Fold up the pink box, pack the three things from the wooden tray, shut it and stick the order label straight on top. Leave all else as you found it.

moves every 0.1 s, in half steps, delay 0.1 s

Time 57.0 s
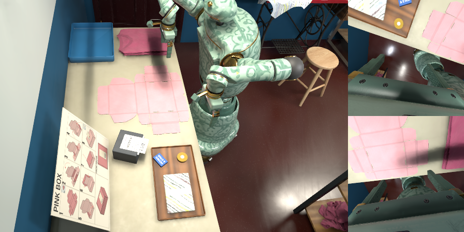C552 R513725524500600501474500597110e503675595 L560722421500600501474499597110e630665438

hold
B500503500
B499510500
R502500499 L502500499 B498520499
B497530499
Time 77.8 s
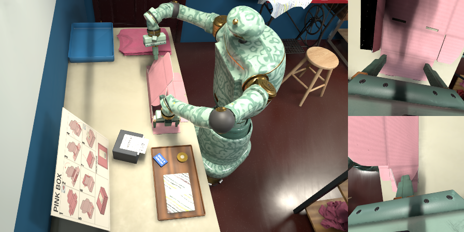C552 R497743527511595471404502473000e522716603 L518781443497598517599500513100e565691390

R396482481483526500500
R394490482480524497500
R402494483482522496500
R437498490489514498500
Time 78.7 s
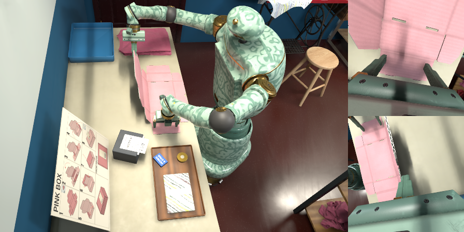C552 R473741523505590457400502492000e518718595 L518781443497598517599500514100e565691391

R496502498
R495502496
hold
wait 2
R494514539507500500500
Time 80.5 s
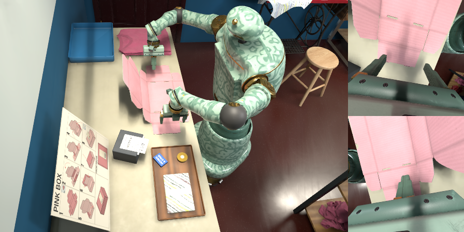C552 R502771528507593463401501485000e532733611 L529765441497599512599501517100e577679386

hold
L503498500499500498500
hold
hold
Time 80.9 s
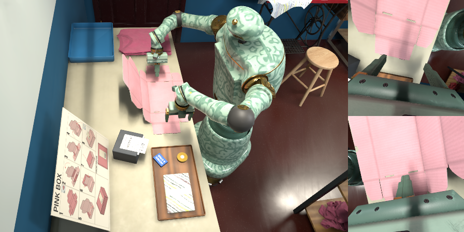C552 R505774525506593463401500484000e531734610 L532762440498599510599500516100e578679385

hold
R503500500
R504500502
hold
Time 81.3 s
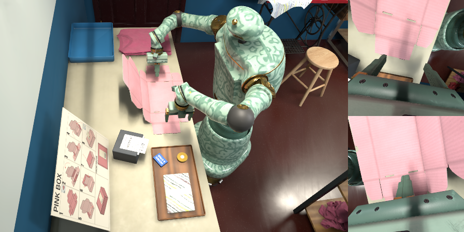C552 R505774525506593463401500484000e532734610 L532762440498599510599500516100e578679385

hold
hold
R501496502 L501496502e500484507
R503482500e506484501 L503484500e502458519
R503466500498500501500e507464500 L503466500e506432528
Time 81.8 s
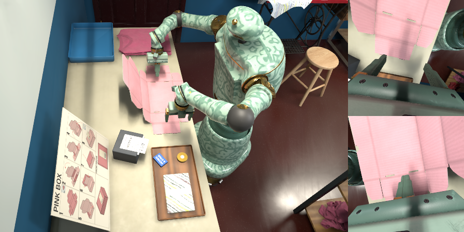C552 R505773525506593463401500484000e532732610 L532761440498599510599500516100e578675387

R503452500e508448501 L503452500e510422530
R501444502e507442500 L503444500e514422529
R500446500e506446498 L500446500e512434523
R502454499e508452497 L501454502e509446518
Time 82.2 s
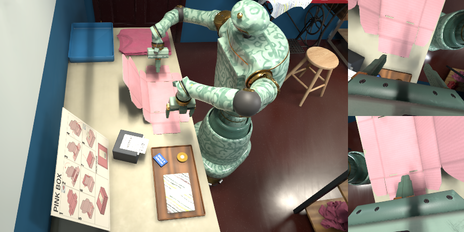C552 R505763525506592462401500484000e533721610 L532751440498599510599501516100e581660392

R502458499e508454497 L500460500e506452515
R500462500e508456497 L502462499e505456514
R500460500e508456497 L502460499e507458510
R500462500e508456497 L501462502e505464506
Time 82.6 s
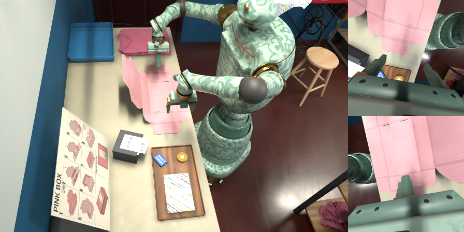C552 R505755525506592462401500484000e535714610 L532743440498599510599501516100e582652395

R502460499e508456497 L500462500e504466505
R500464500e508458497 L500464500e502470503
R500476500e509464496 L500474500e500474503
Le495488504
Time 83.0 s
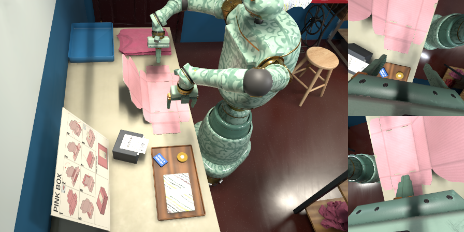C552 R505747525506593463401500484000e536705609 L532735440498599510599501516100e583645396

hold
R501502502502500499500 L500502500
L500498500500500500500
R500496500500500500500
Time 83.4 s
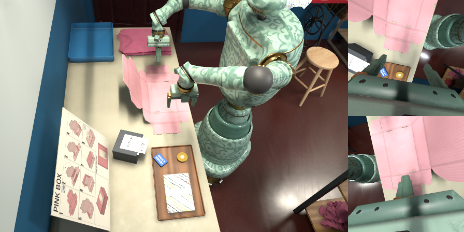C552 R505746525506593463401500484000e537702609 L532734440498599510599500516100e583643396

hold
L501496494500498500500
L502492479497496500500
R503498500 L505486456493492500500
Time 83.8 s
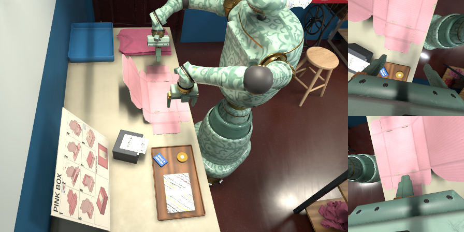C552 R505746525506593463401500484000e537702608 L532734439498599510599500517100e584643395

L511482434490486503500
L518476414487482502500
L528472397486478501500
L538470384486474501500
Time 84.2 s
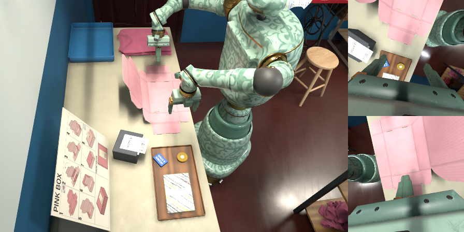C552 R505746525506593463401500484000e537702609 L535730424496600502596503527100e594640390

L552470379487470500500
L567474380489468498500
L579482388492466499500
L587492400496466498500e608530461
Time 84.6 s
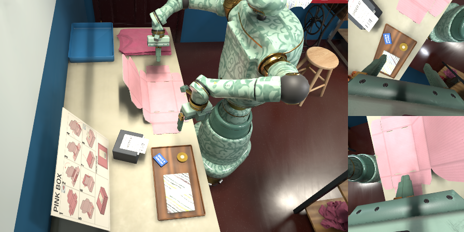C552 R505746525506593463401500484000e537702609 L544725402497600495590505544100e608639384

L592506419501470494500e607546462
L591522442505474494500e598562467
R500500500 L585538466510478493500e586576471
L571550492512486493500e568590474
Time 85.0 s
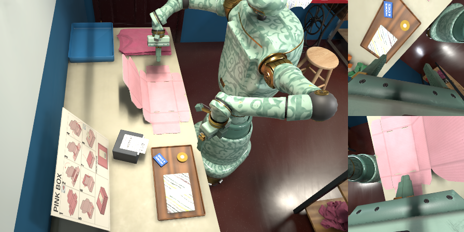C552 R505746525506593463401500484000e537702609 L563726385500600496578503562100e631649376

L554556515514494492500e548602477
L535558536517502492500e526610481
L516558555515510494500e504608485
Re500502500 L500552567512518496500e484608489
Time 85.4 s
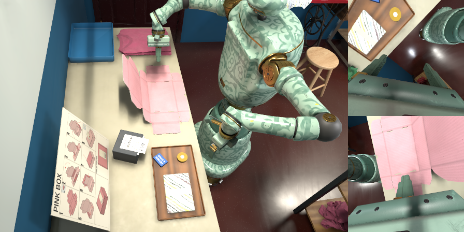C552 R505746525506593463401500484000e537702609 L575739389505600509575491565100e642675370

L488544574510524497500e465600494
L475532576507528500500e449590498
L466522575502532503500e437574502
L467514572498534504500e432562506
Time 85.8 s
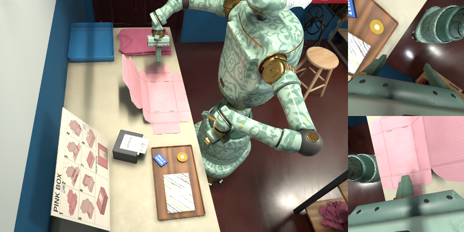C552 R505746525506593463401500484000e537703608 L571748404508599513586486550100e632694370

L465506566495532506500e429546508
L466500558493530508500e428528511
L470496550492528506500e436522511
L476492541492526506500e443512510
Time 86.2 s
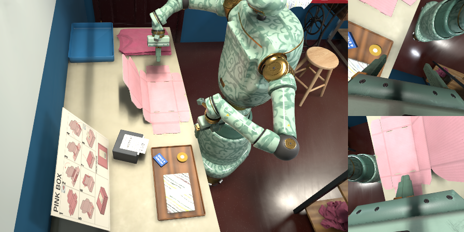C552 R505746525506593463401500484000e537703608 L564749418507599507595491529100e618701372

L480492533492520506500e453506510
L484494525494516505500e463504508
L489494516495510504500e476502505
L496498508497506502500e488498501
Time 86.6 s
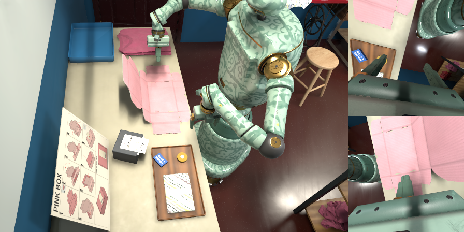C552 R505746525506593463401500484000e537703608 L560748424504600501599496515100e609702374

Le496498501
hold
hold
R502516489500500500540 L494512539502500499460
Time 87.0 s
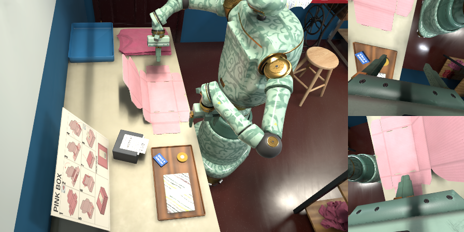C552 R505746525506593463401500484000e537703609 L559748424503600500599497514100e609702374

R503534478500502500540 L489526578502500499460
R501544472500502500540 L484532599501500502460
R501544472500502500524 L486532601501498502460
R506542471 L489530598503498500460e426542558
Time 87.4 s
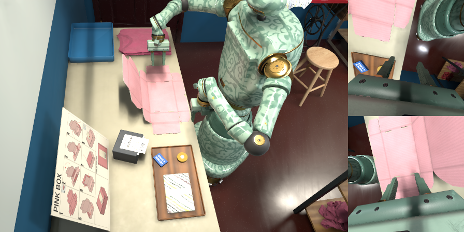C552 R505753521506593463401500484059e536707604 L557753440503600500599497514034e594709382

R506542471 L489532598502500499480e429544566
R501544472 L487532600e434540572
R501542472 L487532600e441536574
R504542472 L487532600503500500500e446536578
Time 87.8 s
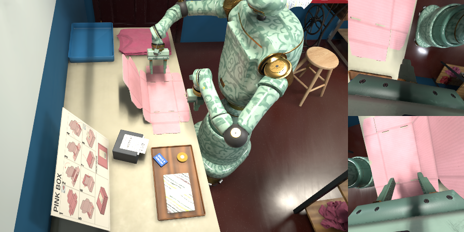C552 R506762515506593463401501485061e535713599 L554760460504600500599496514000e580717397

R504542472498502501500 L489532598e453534580
R503542470 L488532597e460532583
R503542470 L486536595e469534586
R504542472 L489554576e492546573
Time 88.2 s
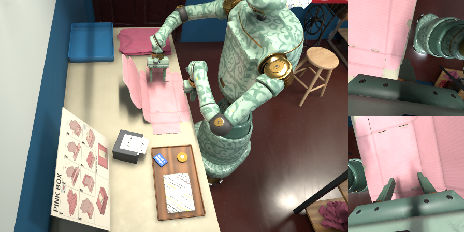C552 R507771508506592462401500485061e535718593 L551767481504600500599496514000e571724415

R502540473501502502500 L492568553e515554554
R502540483 L498558527e523544530
R502534493 L499534508
R502520499 L500514500501498502500
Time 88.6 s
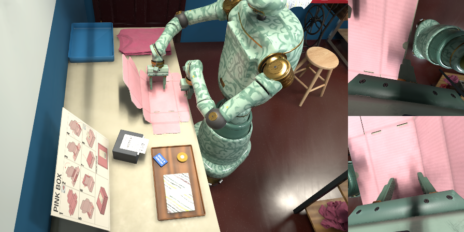C552 R507780504505593463401500486061e536723589 L550779490504600500599496514000e573732423

hold
hold
hold
hold
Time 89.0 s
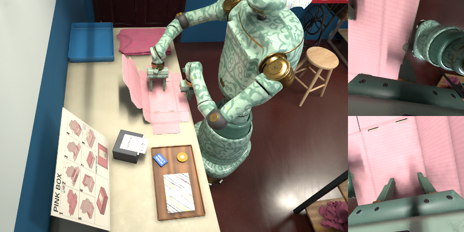C552 R507782504505593463401500486061e536723589 L550780490504600501599496515000e574732422

R500504500
R500510500
R500516500
R500518500500500500500
hold
